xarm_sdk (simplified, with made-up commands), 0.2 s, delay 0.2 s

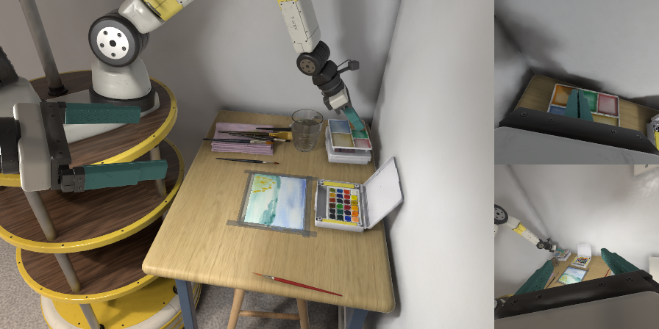R 596 13 386, 9 96 -27, 98 -13 -14, 110. L 412 725 68, 40 47 -79, 76 -65 0, 2. Camera 1018 -107 665, -65 45 -61, 57 82 0
right.set_servo_cartesian([596.3, 12.8, 386.1, -152.4, -72.3, 56.1])
right.set_gripper_position(850)
left.set_servo_cartesian([412.1, 725.3, 68.0, 179.8, -37.9, 49.5])
left.set_gripper_position(12)

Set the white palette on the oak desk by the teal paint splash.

right.set_servo_cartesian([596.3, 12.7, 386.1, -152.4, -72.4, 56.1])
left.set_servo_cartesian([412.5, 724.4, 136.2, 179.8, -37.9, 49.4])
left.set_gripper_position(0)
